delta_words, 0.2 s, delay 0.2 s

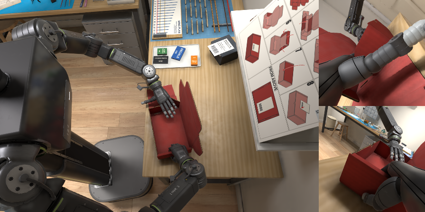R -35 903 188, -30 95 10, -26 -18 95, 7, tips 15 30 103, 17 48 104, 4 50 103, -10 53 101, -24 51 91. L -60 928 428, 32 90 -30, -32 40 86, 81, tips 102 -1 26, 23 -119 83, 4 -126 89, -15 -122 82, -34 -97 79. Base. Camera 1723, -9 90 43, 99 10 0

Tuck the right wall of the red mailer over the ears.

R left 6 near 4 cw 1 tipleft 3 open 5t500498500i500503500m500503500r500503500l500503500 L left 1 down 4 near 1 tipright 1t500500500i501500500m500500499r500500500l500499500 B500500500
